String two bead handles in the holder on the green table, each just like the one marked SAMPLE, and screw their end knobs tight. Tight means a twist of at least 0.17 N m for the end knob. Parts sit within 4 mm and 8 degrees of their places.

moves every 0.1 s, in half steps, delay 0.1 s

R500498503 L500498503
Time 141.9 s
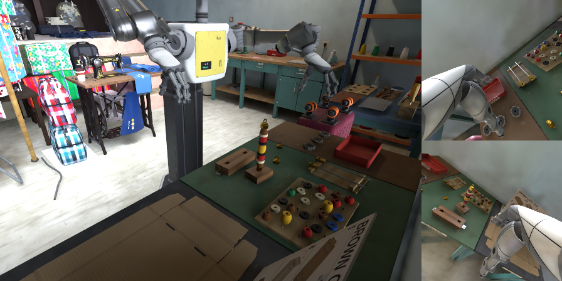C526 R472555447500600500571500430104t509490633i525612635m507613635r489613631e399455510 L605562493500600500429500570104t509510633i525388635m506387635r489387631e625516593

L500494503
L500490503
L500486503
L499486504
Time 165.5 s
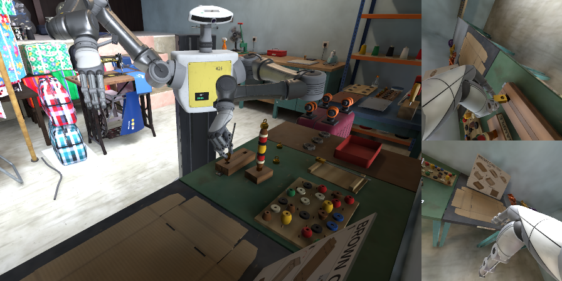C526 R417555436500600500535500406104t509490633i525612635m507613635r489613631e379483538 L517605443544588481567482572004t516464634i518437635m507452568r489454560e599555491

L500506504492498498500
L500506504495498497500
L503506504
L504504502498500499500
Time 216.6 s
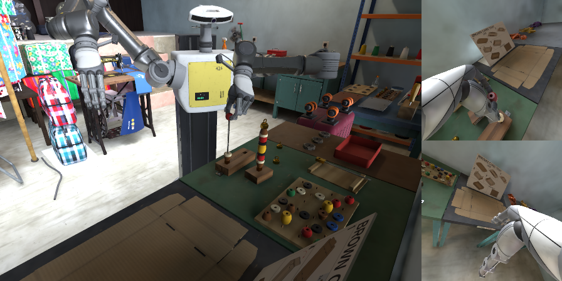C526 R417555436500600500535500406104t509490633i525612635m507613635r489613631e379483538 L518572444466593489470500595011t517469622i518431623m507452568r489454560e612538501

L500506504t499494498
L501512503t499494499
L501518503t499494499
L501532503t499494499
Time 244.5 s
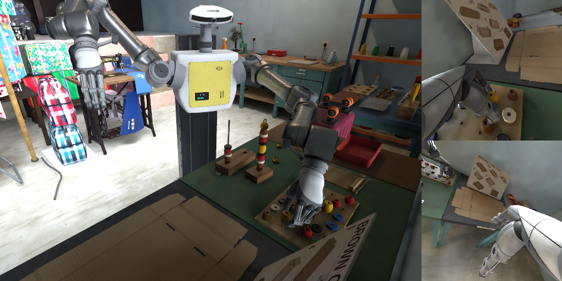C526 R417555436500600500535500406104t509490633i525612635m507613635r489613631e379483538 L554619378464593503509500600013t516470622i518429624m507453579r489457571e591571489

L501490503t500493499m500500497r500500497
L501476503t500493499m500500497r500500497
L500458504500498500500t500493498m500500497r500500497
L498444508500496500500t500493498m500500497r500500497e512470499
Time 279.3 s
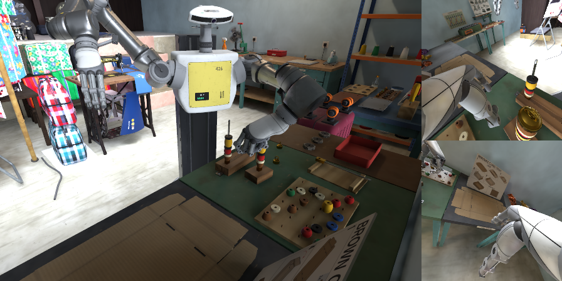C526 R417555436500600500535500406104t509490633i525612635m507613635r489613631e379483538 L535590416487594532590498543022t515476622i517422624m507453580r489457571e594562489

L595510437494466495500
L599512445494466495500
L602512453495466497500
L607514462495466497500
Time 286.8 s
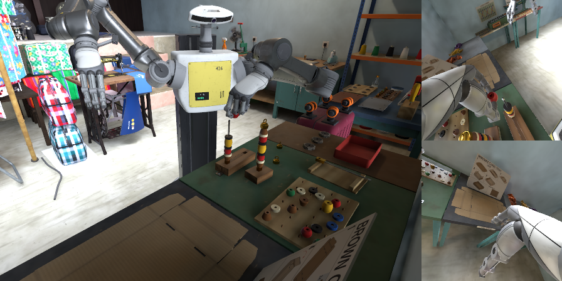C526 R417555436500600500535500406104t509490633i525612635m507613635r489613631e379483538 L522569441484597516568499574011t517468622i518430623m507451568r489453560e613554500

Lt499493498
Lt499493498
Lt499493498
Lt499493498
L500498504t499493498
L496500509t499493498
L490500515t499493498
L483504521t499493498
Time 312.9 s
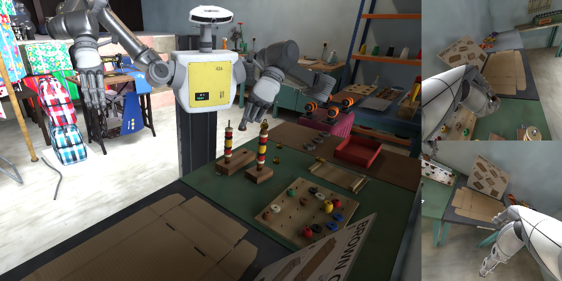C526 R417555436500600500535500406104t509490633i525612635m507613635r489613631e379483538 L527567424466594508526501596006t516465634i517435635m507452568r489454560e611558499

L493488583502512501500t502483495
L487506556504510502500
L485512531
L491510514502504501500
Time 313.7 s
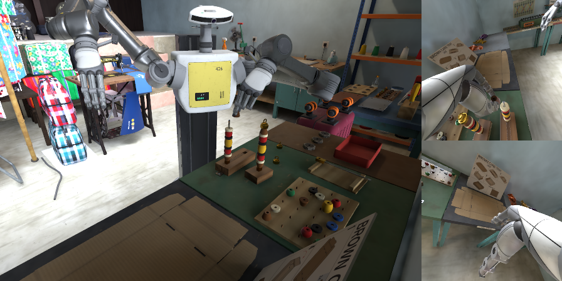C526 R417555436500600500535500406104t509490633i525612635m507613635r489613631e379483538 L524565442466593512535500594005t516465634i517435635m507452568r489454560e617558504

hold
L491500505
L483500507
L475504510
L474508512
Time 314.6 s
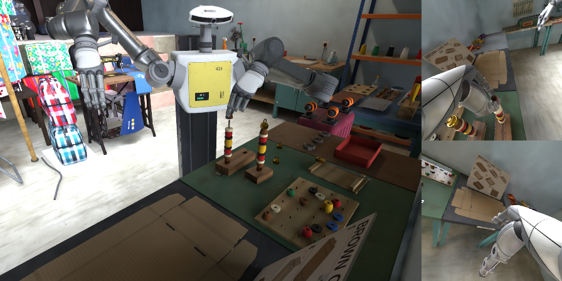C526 R417555436500600500535500406104t509490633i525612635m507613635r489613631e379483538 L518568444466593513535500594005t516465634i517435635m507452568r489454560e615560502

hold
hold
L501500503
L501504503
L501506503
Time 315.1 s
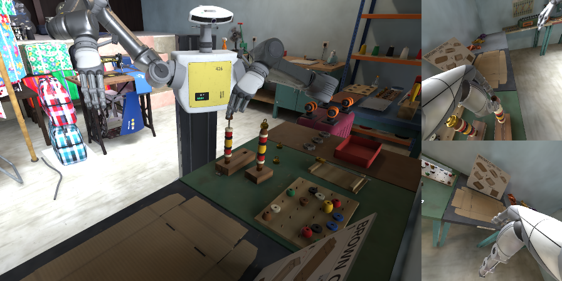C526 R417555436500600500535500406104t509490633i525612635m507613635r489613631e379483538 L518568444466593513535500594005t516465634i517435635m507452568r489454560e615560502

L501508503
L501510503
L501514503
L501520503
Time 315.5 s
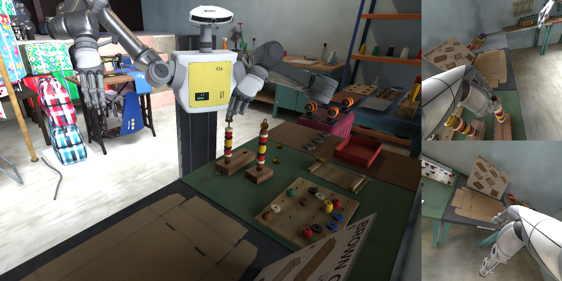C526 R417555436500600500535500406104t509490633i525612635m507613635r489613631e379483538 L518571444466593513535500594005t516465634i517435635m507452568r489454560e615561502

L503524504
L503524504
L501518503
L501508503
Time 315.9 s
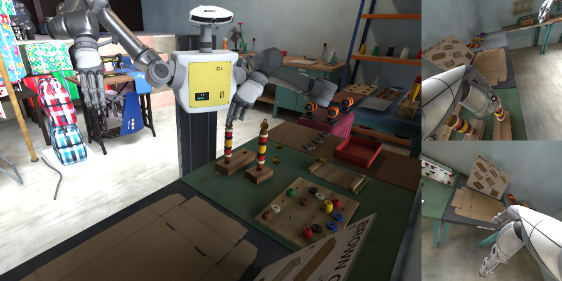C526 R417555436500600500535500406104t509490633i525612635m507613635r489613631e379483538 L518576444466593513535500594005t516465634i517435635m507452568r489454560e615565503

hold
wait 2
L501498503t501492498i501508498
Lt500499500i500501500
Lt500501500i500499500
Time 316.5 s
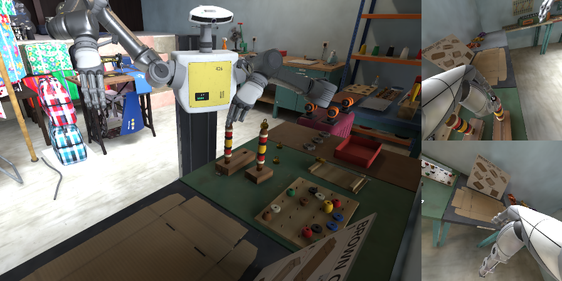C526 R417555436500600500535500406104t509490633i525612635m507613635r489613631e379483538 L518576444466593513535500594006t516465634i517435635m507452568r489454560e615566503

hold
Lt500501500i500499500
hold
Lt499505500i500495500m500500501r500500501
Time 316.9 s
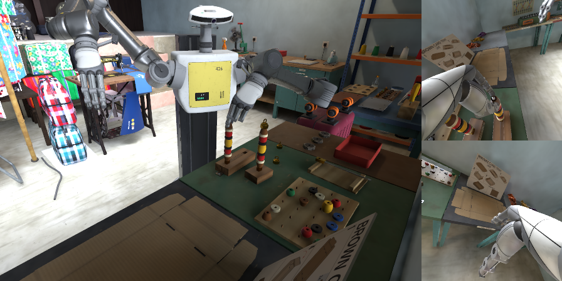C526 R417555436500600500535500406104t509490633i525612635m507613635r489613631e379483538 L518576444466593513535500594009t516467634i517433636m507452568r489454560e615566503

Lt499508500i500492500m500500502r500502505
Lt499508500i500491500m500501507r500501506
Li499494500r500501506
Lm500500507r500501506
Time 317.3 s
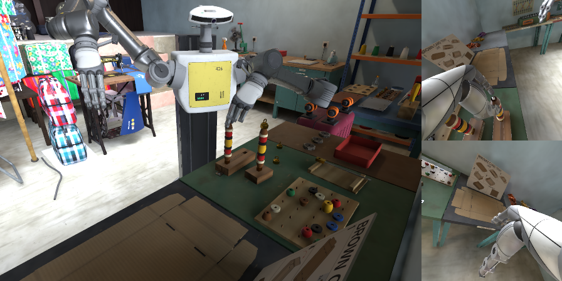C526 R417555436500600500535500406104t509490633i525612635m507613635r489613631e379483538 L518576444466593513535500594019t515474634i517425636m507452570r489455564e615566503

Lm500500506r500501505
Lm500501504
Lm500500502
L506498501m500500501
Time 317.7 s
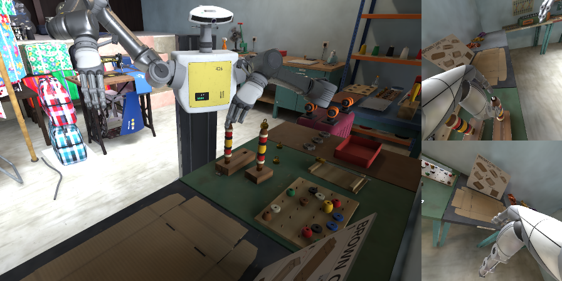C526 R417555436500600500535500406104t509490633i525612635m507613635r489613631e379483538 L518576444466593513535500594022t514476634i516422636m507453579r489456570e615566503

L514498498
L525498494
L534496490
L541488489499498497500
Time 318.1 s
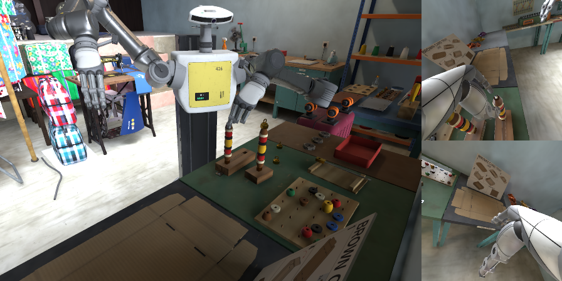C526 R417555436500600500535500406104t509490633i525612635m507613635r489613631e379483538 L520576444466593513535500594022t514476634i516422636m507453579r489456571e617566504

L544474488498498495500r500500501
L538456489497496492500
L530442492497496492500
L520432494497496492500
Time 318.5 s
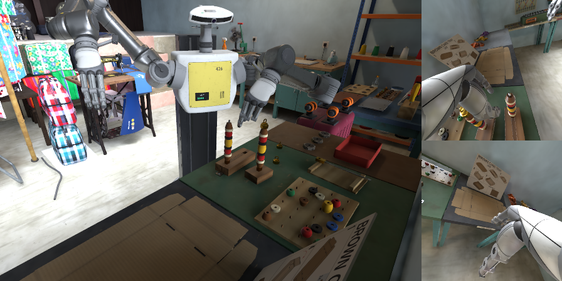C526 R417555436500600500535500406104t509490633i525612635m507613635r489613631e379483538 L529572440469594511534500594022t514476634i516422636m507453579r489456571e619561506

L512428497497496492500
L506436501497496492500
L504454502
L503476504499498497500
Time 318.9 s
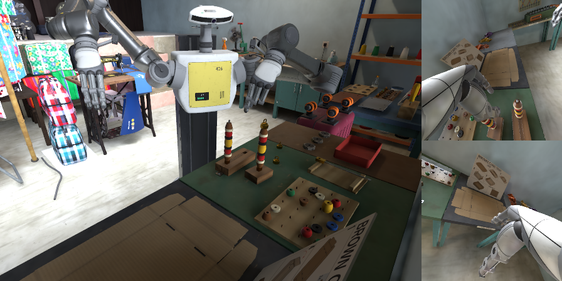C526 R417555436500600500535500406104t509490633i525612635m507613635r489613631e379483538 L532558439474596509531500595022t514476634i516422636m507453579r489456572e619551505

L501490503
hold
hold
hold
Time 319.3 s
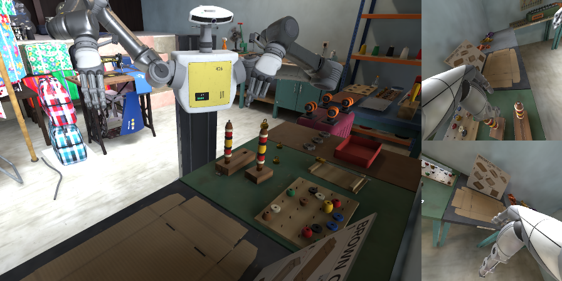C526 R417555436500600500535500406104t509490633i525612635m507613635r489613631e379483538 L532555439475597508530500595022t514476634i516422636m507453579r489456572e618548504

B498504500
B493515500
B486529500
B481541500
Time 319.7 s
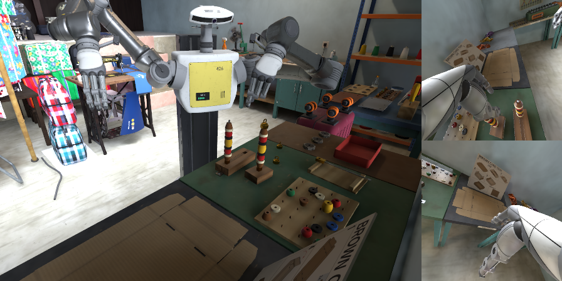C526 R418556438501600501535501406104t509490633i525612635m507613635r489613631e381483540 L534556441476597509530499595022t514476634i516422636m507453579r489456572e620548506

B478547500
B479545500
B483536500
B490521500
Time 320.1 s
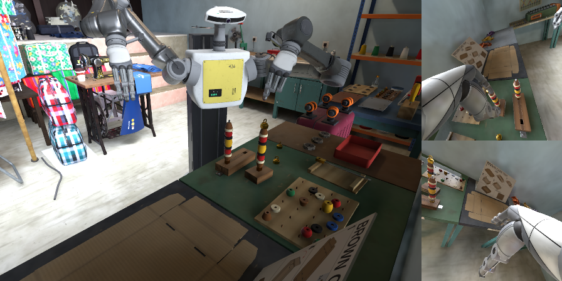C526 R435554454500600500535500406104t509490633i525612635m507613635r489613631e394483554 L550555457475596508530500595022t514476634i516422636m507453579r489456572e634548521

hold
hold
hold
hold
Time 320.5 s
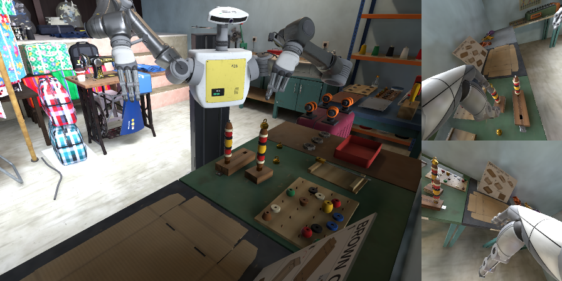C526 R436555455500600501535500406104t509490633i525612635m507613635r489613631e398483558 L551555458475597508530500595022t514476634i516422636m507453579r489456572e637548524

hold
hold
hold
hold
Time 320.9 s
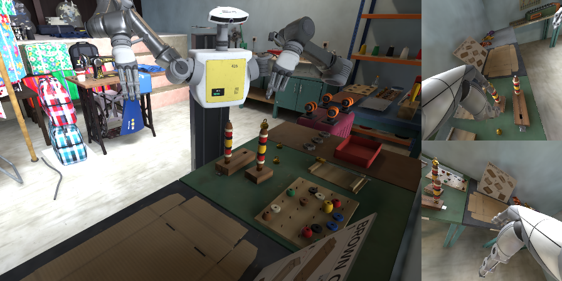C526 R436555456500600500535500406104t509490633i525612635m507613635r489613631e398483558 L552555459475596508530500595022t514476634i516422636m507453579r489456572e638548525

hold
hold
L512504503501502503500t500498500i500502500
L522514500503504504500t500496499i500504499r500500499
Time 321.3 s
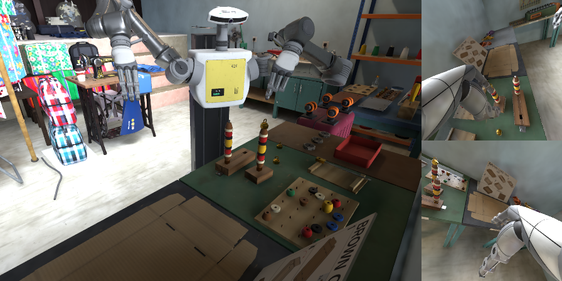C526 R436555456500600500535500406104t509490633i525612635m507613635r489613631e398483558 L552555459475596508531500595022t514476634i516422636m507453579r489456572e637548524

L542530496504508506500t501491498i501509498m500500498r500500497
L561544494505514509500t500499500i500501500m500500501r500501500
L577556492507518512500t500497500i500503500m499500500r500501500
L586562492509520513500t499504501i499497501m499500502r500500502
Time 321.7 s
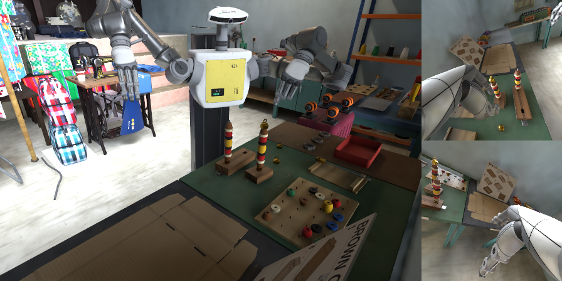C526 R436555455500600500535500406104t509490633i525612635m507613635r489613631e398483558 L561562458471595513538499593014t515471634i517427635m507453579r489457570e642554529

L587566490508520515500
L587566490508520515500m500500501
L589566489509520513500i500499500
L589566489509520513500
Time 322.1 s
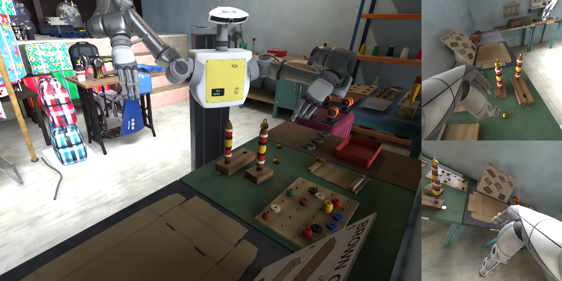C526 R436555456500600500535500406104t509490633i525612635m507613635r489613631e398483558 L579576456464590524551498586018t515473634i516426635m506453580r489456572e647565536

L587566490509520513500
L587566490507520512500
L585568490507520512500
L582570490507518512500
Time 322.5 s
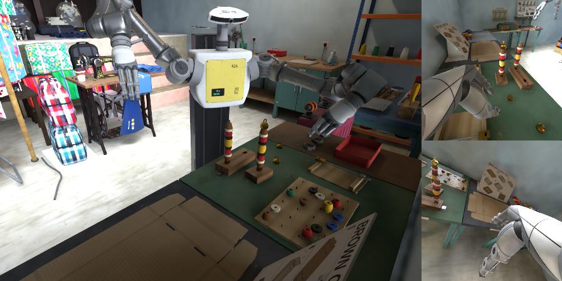C526 R436555456500600500535500406104t509490633i525612635m507613635r489613631e398483558 L597590454459585535563499578018t515474634i516425635m507453580r489456572e647572538

L568570493508518511500
L554564493507516508500
L533548496505512504500
L516530499504508502500
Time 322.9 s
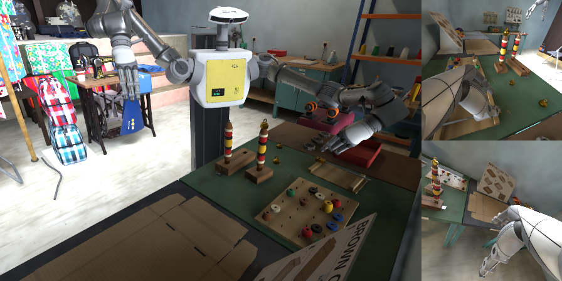C526 R436555455500600500535500406104t509490633i525612635m507613635r489613631e398483558 L610604452457579544572500570018t515474634i516425635m507453580r489456572e641575532

L505512503
hold
L501498503
hold
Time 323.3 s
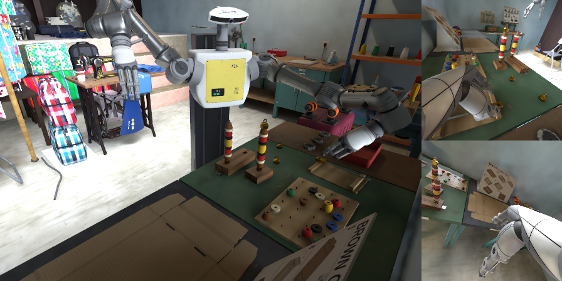C526 R436555456500600500535500406104t509490633i525612635m507613635r489613631e398483558 L611607452458578546574500568018t515474634i516425635m507453580r489456572e639575529

hold
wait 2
L499510502
L497524501
L497536501499500502500
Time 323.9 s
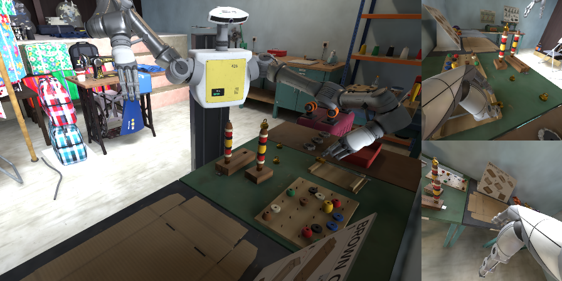C526 R436555456500600500535500406104t509490633i525612635m507613635r489613631e398483558 L611607452458578546574500568018t515474634i516425635m507453580r489456572e639575529

L499542502
L501536503
L501526503
L501514503
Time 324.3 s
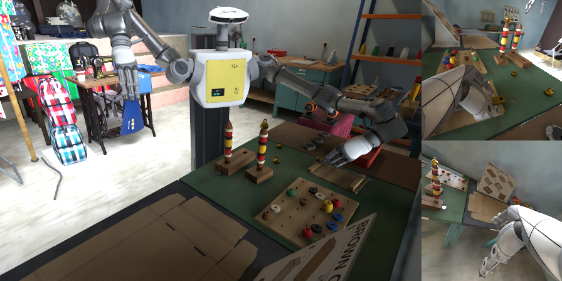C526 R436555455500600500535500406104t509490633i525612635m507613635r489613631e398483558 L611616451457578546574500568018t515474634i516425635m507453580r489456572e637579529

hold
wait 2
Lt501496500i500503500
Lt501495500i500504500
Lt501495500i500504500
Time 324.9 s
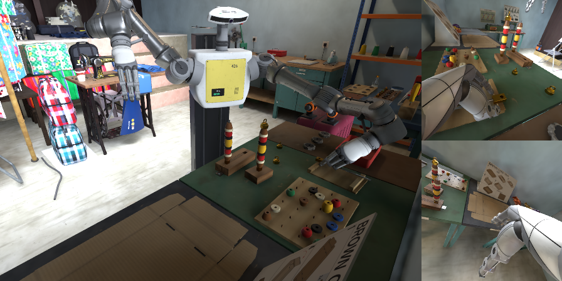C526 R436555456500600500535500406104t509490633i525612635m507613635r489613631e398483558 L611617451457578546574500568018t515473634i517425635m507453580r489456572e636580529

Lt501496500i500505500
Lt501496500i500505500
Li500505500
Lt500496500i500505500
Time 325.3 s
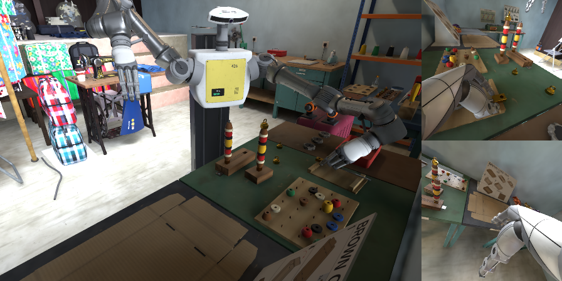C526 R436555456500600500535500406104t509490633i525612635m507613635r489613631e398483558 L611617451457578546574500568009t516467634i517431636m507453580r489456572e636580529

L498498504t500496500i500505500
Lt500501500i501506500
Lt501489497i502512496m500500499r500500498
Lt502477491i504522490m500500496r500500497
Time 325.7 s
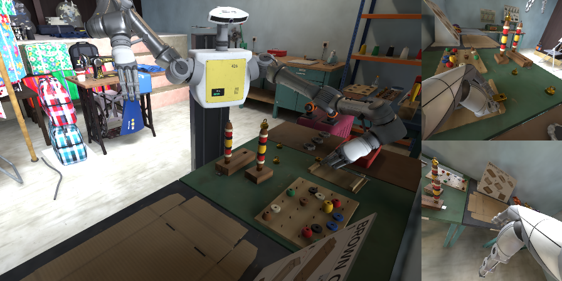C526 R436555456500600500535500406104t509490633i525612635m507613635r489613631e398483558 L611617451457578546574500568006t516466635i517434636m507453580r489456572e637580529

Lt504466485i505529485r500500497
Lt504467486r500500497
Lt503468486i505529486m500500497r500500497
L501492503t503469487m500500497r500500497
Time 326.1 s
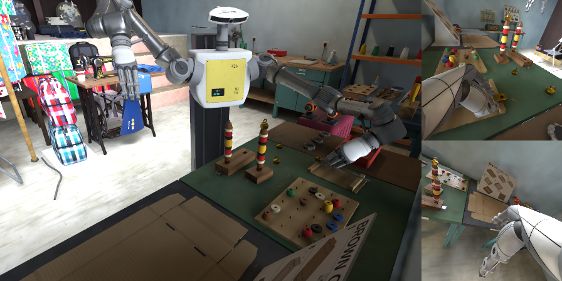C526 R436555456500600500535500406104t509490633i525612635m507613635r489613631e398483558 L611618452457578546574500568003t516464634i518436635m507453577r489456568e637580529

L501482503t503469487m500500497r500500497
L499468502498500499500t504469486m500500497r500499497
L498456504497500496500t504468486m500500497r500499497
L491442505492500489500t504468486m500500497r500499497e521474512
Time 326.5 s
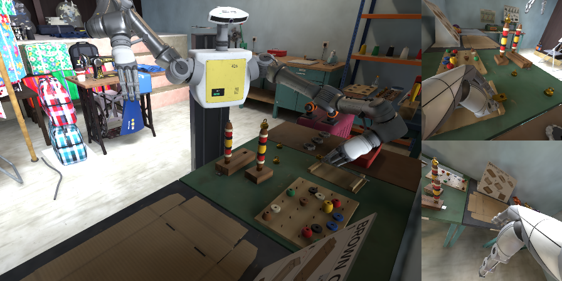C526 R436555456500600500535500406104t509490633i525612635m507613635r489613631e398483558 L611615451457578546574500568003t516464634i518436635m507453573r489456564e637579529

L479428508486502482500t504469486m500500497r500499497
L457422511481502475500t504469486m500499497
L435424515477502474500t504469486r500499499
L419432517477502474500t504469487m500499498r500499499
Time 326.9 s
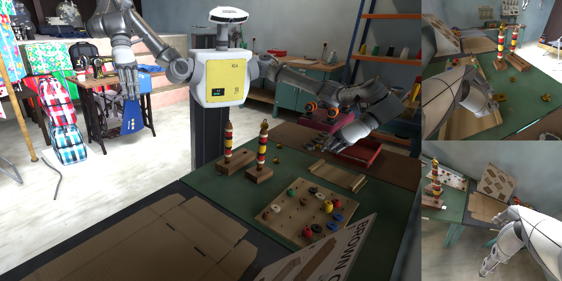C526 R436555456500600500535500406104t509490633i525612635m507613635r489613631e398483558 L608604452465585541574498567003t516464634i518436635m507453570r489455561e643574533

L409442519478504472500t504469487
L405454519476504471500t504469487
L402464520476502471500t504469487
L399472521475502473500t504469487
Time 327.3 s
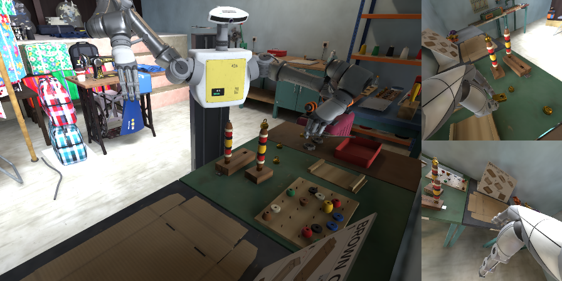C526 R436555456500600500535500406104t509490633i525612635m507613635r489613631e398483558 L590590455488596524575493566004t516464634i518436635m507452568r489454560e645569534

L397480522477504474500t504469486
L397488522478504472500t505469486
L395498521476504471500t505469486
L397508522476504471500t505469486
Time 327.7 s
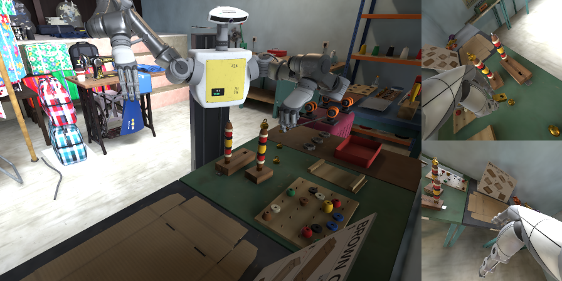C526 R436555456500600500535500406104t509490633i525612635m507613635r489613631e398483558 L572586457506599510574489566004t516464634i518436635m507452567r489454560e640566528

L398516522476504471500t505469487
L401528521476502471500t505469487
L406542520476502471500t505469487
L423556518477504474500t505469486
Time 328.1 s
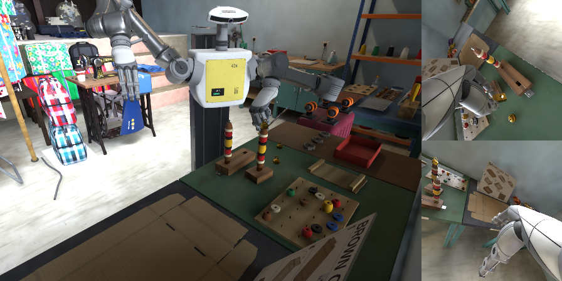C526 R436555456500600500535500406104t509490633i525612635m507613635r489613631e398483558 L549590461530595491572483567003t516464634i518436635m507452567r489454560e628564518

L444562515481504475500t505469486
L466558510484504481500t505469486
L485542508488502488500t505469486
L496524505493502492500t505469487
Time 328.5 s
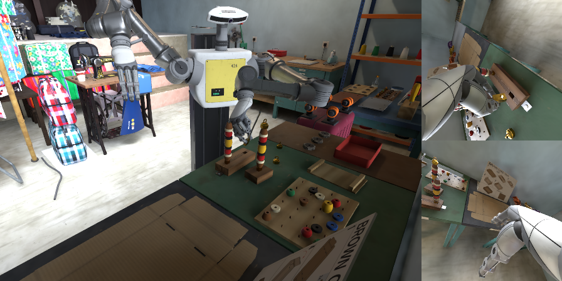C526 R436555455500600500535500406104t509490633i525612635m507613635r489613631e398483558 L537601463546586478570480568003t516463634i518436635m507452567r489454560e616568511

L501508503t505469487
L501500503t505469487
Lt505469486
Lt505469486
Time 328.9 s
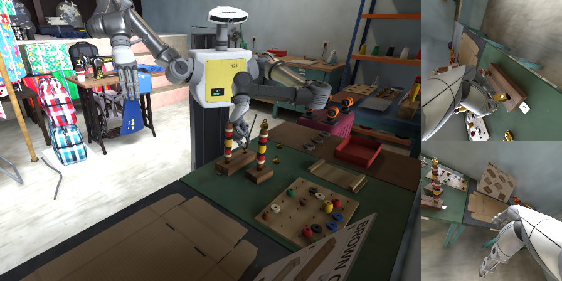C526 R436555456500600500535500406104t509490633i525612635m507613635r489613631e398483558 L536605463549583475570480568004t516464634i518436635m507452567r489454560e614569510

Lt505469486
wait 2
L502500501498498499500
L504504502496498498500
L503506504494498499500
L503506504492498498500
